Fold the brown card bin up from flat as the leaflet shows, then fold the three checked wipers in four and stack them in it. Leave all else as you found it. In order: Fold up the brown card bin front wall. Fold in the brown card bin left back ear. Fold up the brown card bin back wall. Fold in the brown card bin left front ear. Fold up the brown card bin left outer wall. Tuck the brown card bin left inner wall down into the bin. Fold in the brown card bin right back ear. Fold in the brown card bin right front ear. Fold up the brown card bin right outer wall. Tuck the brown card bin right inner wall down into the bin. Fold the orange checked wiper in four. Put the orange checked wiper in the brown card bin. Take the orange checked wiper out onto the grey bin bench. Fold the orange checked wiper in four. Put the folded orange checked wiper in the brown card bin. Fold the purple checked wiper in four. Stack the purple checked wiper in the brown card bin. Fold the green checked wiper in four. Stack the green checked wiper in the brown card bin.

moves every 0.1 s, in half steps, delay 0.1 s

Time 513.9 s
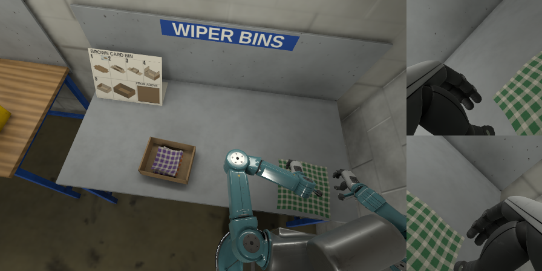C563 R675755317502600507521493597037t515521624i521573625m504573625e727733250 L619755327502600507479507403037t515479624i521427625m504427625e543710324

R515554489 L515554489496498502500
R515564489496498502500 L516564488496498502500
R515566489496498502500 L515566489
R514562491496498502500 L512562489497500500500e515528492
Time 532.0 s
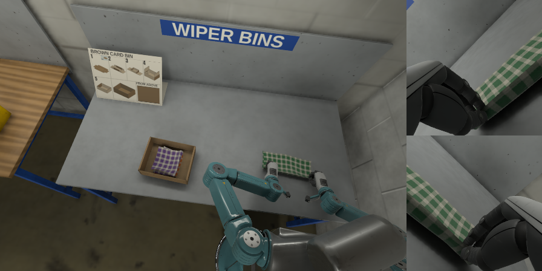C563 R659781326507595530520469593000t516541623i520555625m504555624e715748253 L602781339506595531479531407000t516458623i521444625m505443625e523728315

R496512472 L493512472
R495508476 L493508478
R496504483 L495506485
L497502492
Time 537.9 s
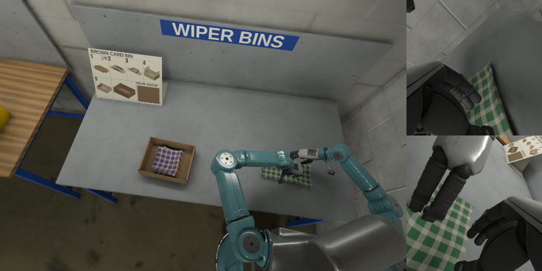C563 R639771350498600501406498533037t515521624i521573625m504573626e699730285 L626771330501600500400501505037t515479624i521427625m504427625e534709323

R479544511500480497500 L523544502501522501500
R488550508501486499500 L513546501501516501500
R493542505 L506540500501510501500e515520498
R497532500 L500530500e510512498
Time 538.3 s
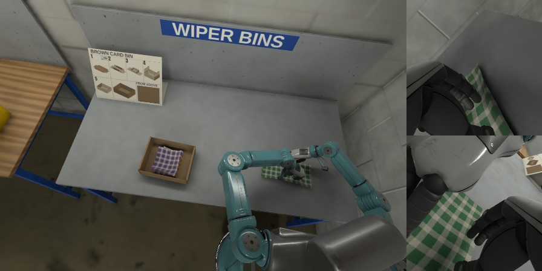C563 R635780352499600500402499520037t515521624i521573625m504573626e692732287 L630781330500600500402500519037t515479624i521427625m504427625e540716323

R500520500 L500520500e503508497
R500510500 L500510500e501504499
hold
hold
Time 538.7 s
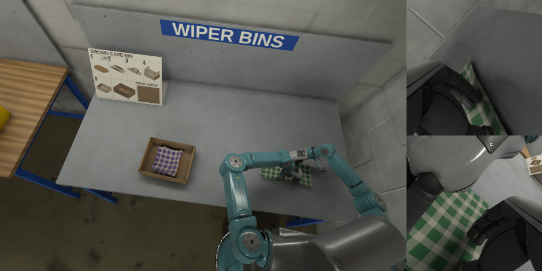C563 R634784352499600500402499520037t515521624i521573625m504573626e691733287 L631784330500600500402500520037t515479624i521427625m504427625e540717323

L500500500
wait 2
R500502500 L500502500
R500506500 L500506500
R500508500 L500508500
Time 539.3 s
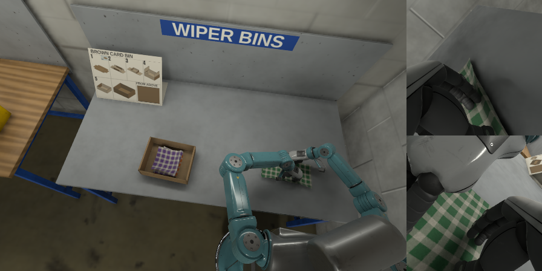C563 R635785352499600500402499520037t515521624i521573625m504573626e691733287 L631785330500600500402500520037t515479624i521427625m504427625e541717322

R500508500 L500508500
R500508500 L500508500
R500510500 L499508499
hold
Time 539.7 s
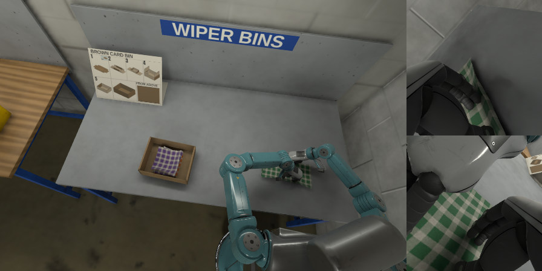C563 R634785352499600500402499521037t515520624i521573625m504572625e690734287 L631785330501600500402501520037t515479624i521428625m504427625e541717322

Rm500501500 L497508500
R503508500 L497510500i501498501
hold
Rm500501500
hold
Rm500501500
Li501497500
Rt500502500i500498500m500499500 Lt500498500i501500500m500502500
R501508499499500499500t500506499i500496499 L499510499499500501500t501495500i500503500m500501500
Rt501513498i500492498m500496499 L499510499500500500500t501489498i499507499m500503499
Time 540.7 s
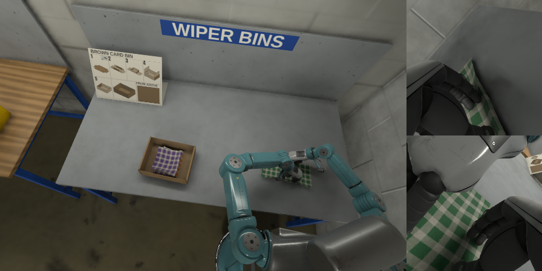C563 R635785352499600500402499521035t515522624i521572625m504572625e690734287 L631785330502600500402502520034t515478624i521429625m504428625e540718322

R500508500t502520495i499487497m500493498 L497508500500500500500t502482496i499512498m500505499
Rt502518495i499488497 L497508500t502480495i499513497m500507498
Rt501514496i500491498m500494499 Lm500506499
Ri500494499m500496500 L497506500i500508498m500505499
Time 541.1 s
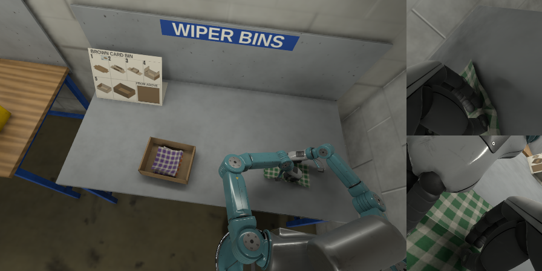C563 R634786352499600500402499520007t517540620i520560622m504565623e690734287 L631786330502600500402502520006t516459620i520441623m504435623e540718322

R501506501t500503500 L499506499t500498500i500503500m500503500
Rt499500501i500498500 L499506499t500503502i501501501m500501501
R503508500t499498502i500500501m500499501 L499508499t499505502i501499501
Rt499495503i500502502m500500502 Lt500506502
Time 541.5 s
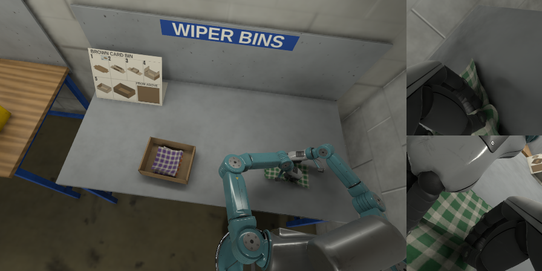C563 R634786352499600500402499520004t517541621i521557623m504562623e690734287 L631786330502600500402502520005t516461621i521443623m504438623e540718322

R503508500t499494502i500503502 Li500498501m500500501
R503510500500500497500t499494502 L497510500t500505502i500497502
R503510500t499494502i500504501m500501501 Lt500505502i500496502m500499502
Rt499494502 Lt499507502i500494502
R503510500t499493502i501505501m500501501 L497510500t500502501i500497501m500499501
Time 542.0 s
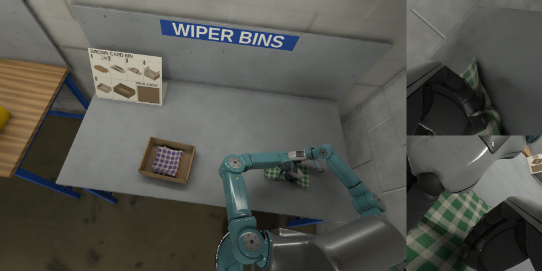C563 R634786352500600501402500520008t516537622i521559624m504562624e690734287 L631786330502600500402502520009t515464623i521442624m504438624e540718322

Rt499495502i501502501m500500501 L497508500t500497500i500501500m500501500
R503508500t499498501m500501501 Lt501491498i500504499m500502499
Rt500506498i500496499m500499500 Lt501488496i500507498m500504499
Rt501514495i499491497m500496498 Lt501491497
Rt501515495i499491497 Lt501491497i500506498m500503499
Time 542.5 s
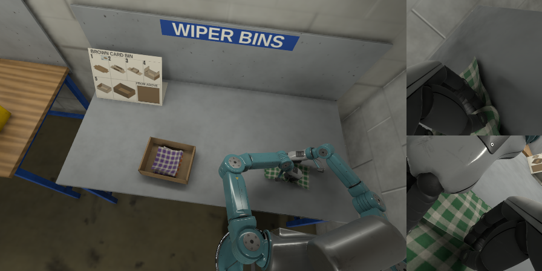C563 R634786352500600500402500520006t516539622i521558624m504561624e690734287 L631786330502600500402502520002t516459622i521444624m504440624e540718322

Rm500497499 L497508500t502488496i500508497m500504499
Rt501511496i500493498m500497500 Li500509497
R503508500m500496499 L497510500t502488495m500504499
Rt501512495i500492497 Lt501487495i499510497m500504499
R503510500m500495499
Ri499492497 Lm500504499
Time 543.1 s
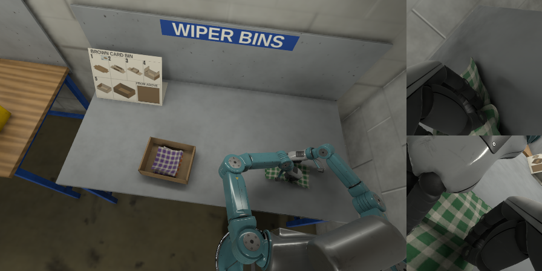C563 R634786352500600501402500520001t516542622i520557624m504559624e690734287 L631786330502600500402502520000t515458622i520444624m504442624e540718322

L497510500t502486494i499510496m500505498
Ri499491497
Ri500491497 L497508500i500511496
Rt501513495
R503510500
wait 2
R503502500 L499502499t501485494
R503492500 L499492499
R501480501i499490497m500495499 L500478500500500503500
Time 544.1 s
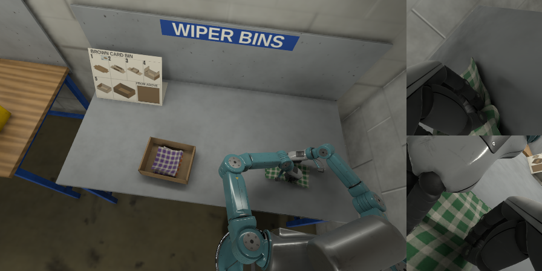C563 R635785352500600500402500520000t516542622i521557624m504558624e690734287 L631785330502600500402502520000t516458622i522445624m504443624e540718322

R500466500500498500500m500495498 L500466500500500503500m500505498
R500462500t501514494 L501464499500500503500
R500462500i500490496 L500464500500500503500
R500464500497500500500 L500464500
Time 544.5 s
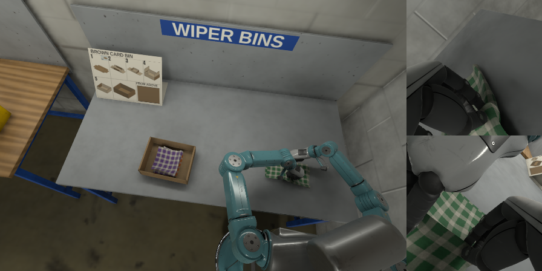C563 R635778352500600500402500520000t516542622i520556625m504557624e692731288 L631778330500600500402500520000t516458622i522445624m504444624e540713323

R501464501 L500462500
R499464501t501515494 L500464500500502500500
R500464500 L500464500
R501462501 L500464500e502474504
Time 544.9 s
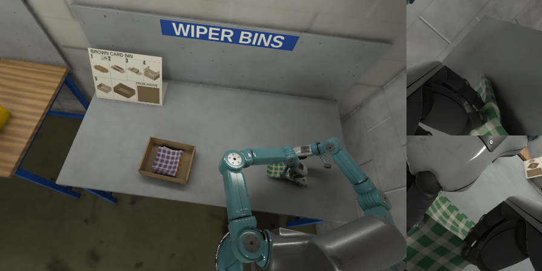C563 R635770352500600499402500520000t516542622i521556624m504557624e693727289 L631769330499600500402499521000t516458622i522445625m504444624e539710324

R503464500500502500500 L500464500
R503464500i499489496m501495498 L500464500
R503464500 L501464499
R503464497 L503464497
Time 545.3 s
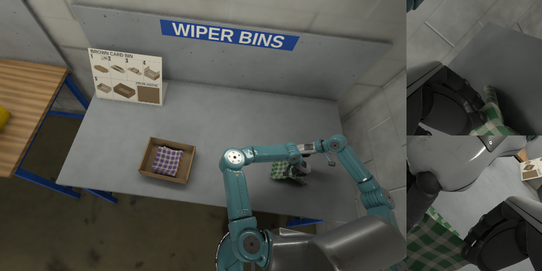C563 R635761352500600499402500521000t516542622i521556625m504557624e694724290 L631761330499600500402499521000t516458622i522445625m504444624e538705324

R503464497 L501464496
R505462494 L503462494499502501500
R505462491 L505462491
R507464490e515480498 L506464487
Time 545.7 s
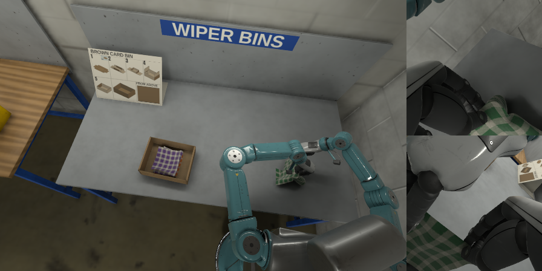C563 R636753351500600499402500521000t516542622i521556625m505557624e696721290 L631753329499600500402499521000t516458622i522445625m504444624e539701324

R509468487500502500500 L506468487
R509474484 L506474484
R509478484 L509480481
R510482480 L510482477
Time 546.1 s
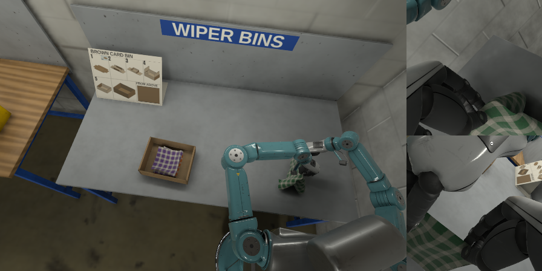C563 R638747348500600500402500521000t516542622i521556625m505557624e700718289 L633747325499600500402499521000t516458622i522445625m504444624e540697324

R511484473 L511482473e506480500
R514486467 L514486467e508480500
R514488467 L514488464e511484499
R513492471 L511492470e508490500
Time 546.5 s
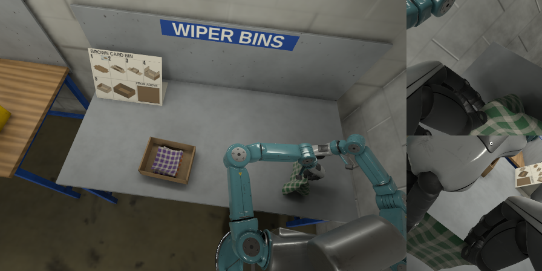C563 R641744341500600500402500522000t516542622i521556625m505557624e705718285 L636744319499600500402499521000t516458622i522445625m504444624e542693324

R509496478 L509496478e506494500
R505500488 L505498488
hold
hold
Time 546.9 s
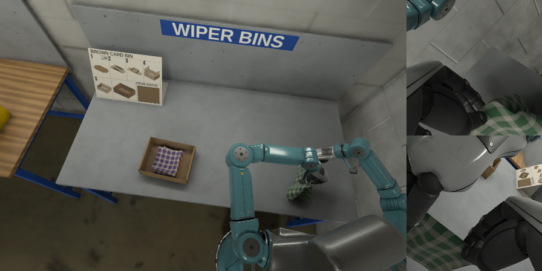C563 R642743338500600500402500522000t516542622i521556625m505557624e708718283 L637743316499600500402499521000t516458622i522445625m504444624e543692324

hold
hold
hold
hold
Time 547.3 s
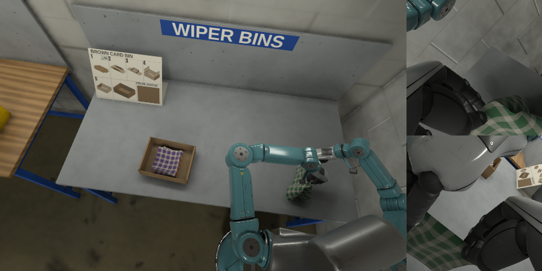C563 R642743338500600499402500521000t516542622i521556625m505557624e708719283 L637743316499600500402499522000t516458622i522445625m504444624e543692324

hold
hold
hold
hold
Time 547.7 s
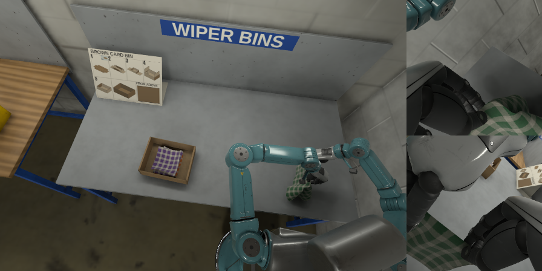C563 R642743338500600499402500521000t516542622i521556625m505557624e708718283 L637743316499600500402499522000t516458622i522445625m504444624e543692324

R500498500
R500494500 L501494499
R500488500 L501484499501500499500t501486495m500504499
R500480500 L500474500t501491497i499507498m500502500
R500474500 L499470499t500501500i499500499m500498500
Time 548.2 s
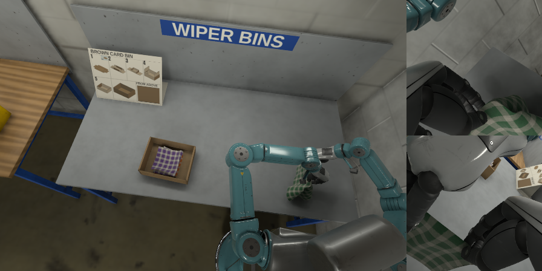C563 R642742338500600499402500521000t516542622i521556625m505557624e708717284 L637741316499600500402499521000t516458623i522444625m504443624e543691324

R499472501 L499468499t499508502i499495501m500496501
R500474500 L500468500t499508502
R500474500 L500470500t500511502i500492501m500494501
R500474500 L500476497t500505500i500497500m500498500
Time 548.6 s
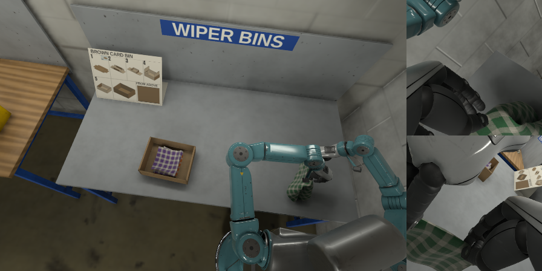C563 R642736338500600499402500522000t516542622i520556625m505557624e707714285 L637734315499600500402499521010t515465624i521440625m504440625e542688324

R500474500 L500478497500500497500t500507500i500494500m500494500
R500476500 L500480500t500501500i500499500m500499500
R500476500501504501500 L500484500500498500500t500506500i500494500m500494500
R500476500501510501500 L497488500500494500500t500502500i500498500m500498500e493480496
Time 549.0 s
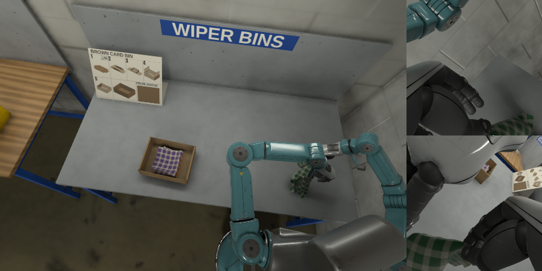C563 R642730338500600499402500522000t516542622i520556625m505557624e707712286 L637730315501600500402501521020t515471625i521436625m504435625e542686324

R499474501501520501500 L487492499499482499500t500505500i500495500m500495500e476478494
R496472504501528501500 L473494500500472497500t500502500i500499500m500499500
R492472506503532503500 L456494501501468499500t500503500i500497500m500497500
R490474508502532504500 L444494503500468500500
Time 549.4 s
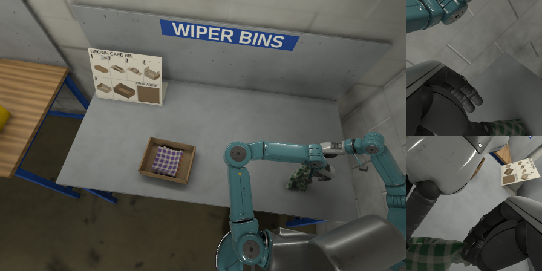C563 R641725339499600501407499538000t516542622i520556625m505557624e708709285 L633728315502600500400502506028t515475625i521432625m504431625e535681322

R488474511502532504500 L432494506499468499500t500503500i500497500m500497500
R486476512502532504500 L425496508500466497500
R485478511503532503500 L420498508501466499500i500498500
R485480511501532501500e496478504 L420498508500468500500t501502500i500498500m500498500e422492462
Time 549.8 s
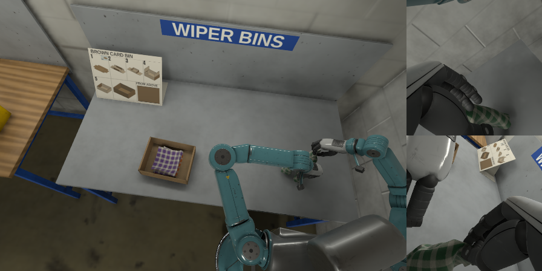C563 R639719341496600503419495559000t516542622i520556625m505557624e708706286 L618727316503600501402503481033t515477624i521429625m504429625e518680317

R485482511500532503500 L423498511499468499500
R483486509502532504500 L427498512499468499500
R483490509503532503500 L431500513500468500500t500501500
R483494509504532501500 L437504516501468501500
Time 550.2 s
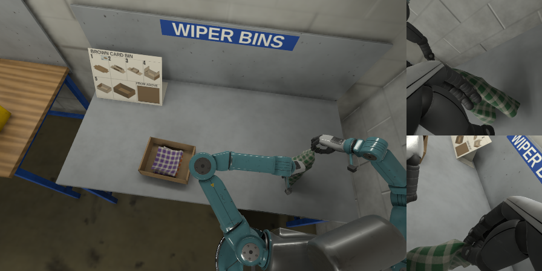C563 R635716343495600505436493577000t516542622i520556625m505557624e706703287 L601726319504600501409505458036t515479624i521427625m504427625e502680308

R482494508506532500500 L440506519500468500500
R481494509506532500500 L440508521501468499500
R479494508506532503500 L442514526503468500500
R476494508506532503500 L443516527501466501500
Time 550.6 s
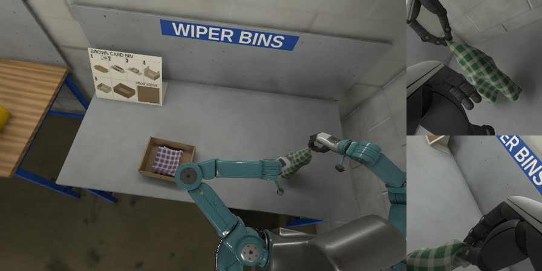C563 R631714346497599510456490589000t515542622i520556625m505557624e702700290 L588728323505600504422506437037t515479624i521427625m504427625e493684301

R476496508504532501500 L443518530500466500500e469516469
R475496510504532501500 L445522534501468499500e472514469
R475496510506532500500 L445524537503468500500
R474496508506532500500 L444526538503468500500
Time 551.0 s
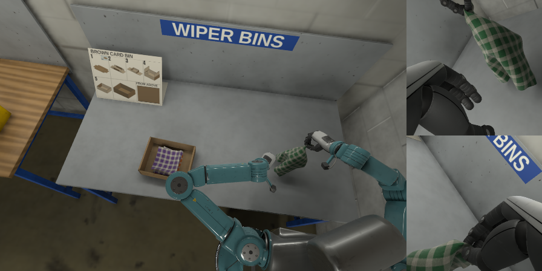C563 R626713348498599514479486597000t515542622i520556625m505557624e694697294 L576732330504600505440507420037t515479624i521427625m504427625e486688294

R471498509504534501500e453478517 L445530540501468499500
R469498510504534501500e453468514 L446530542501468499500
R469498510506532500500e452460511 L446532545501466499500
R471498509504530501500e451462510 L448534545501468501500
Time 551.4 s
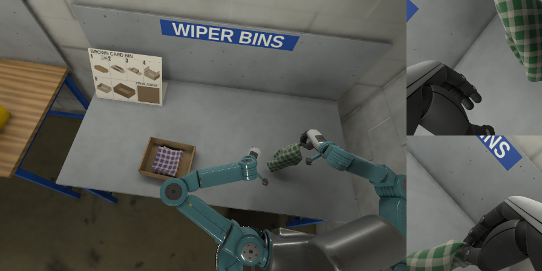C563 R620713350502598518504482598000t515542622i520556625m505557624e684691297 L564739339504600507461508408037t515479624i521427625m504427625e482692289

R476498508504524501500e456468506 L460528539501474501500
R482500505504518501500e470478503 L472520528501482499500
R490500502503510500500e483486501 L485510514501490499500
R497500500
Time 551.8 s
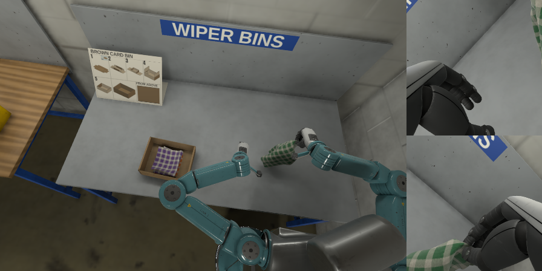C563 R615712351505598521520479596000t515542622i520556625m505557624e677686298 L556744347503600508478509403037t515479624i521427625m504427625e482694289

L500500500
hold
hold
hold
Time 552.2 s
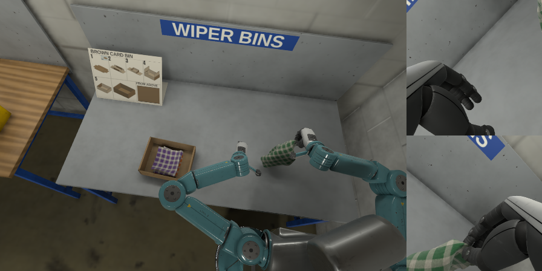C563 R615712351505598521521479595000t515542622i520556625m505557624e677686298 L555744347503600509479509403037t515479624i521427625m504427625e482694289

hold
hold
hold
hold
